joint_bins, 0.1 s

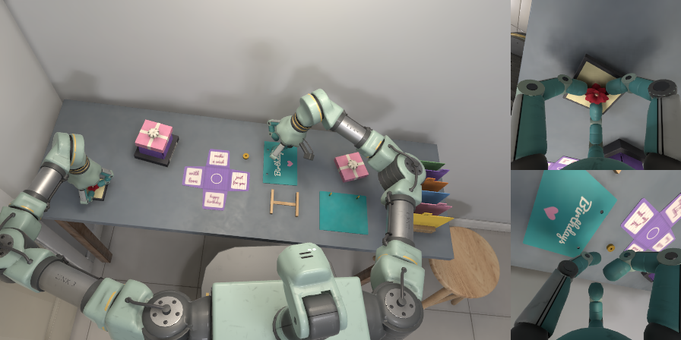R joints 77 26 -73 85 -125 102 117, 557 -62 891, 1 32 -95, 2 95 32, 10, tips 0 0 147, 17 9 108, -17 10 108. L joints 69 68 -77 88 -128 100 42, 466 484 811, -1 -1 -100, 60 80 -1, 27, tips 0 23 132, 18 -10 132, -18 -10 132. Torso joints 319. Base. Camera -14 144 1929, 43 -12 -90, -6 -99 11

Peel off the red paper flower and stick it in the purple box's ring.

128 128 128 128 128 128 128 17 128 128 128 128 128 128 128 128 128 129 128 128 128 128 129 128 22 128 128 128 128 128 128 128 128 128 128 128 128 128
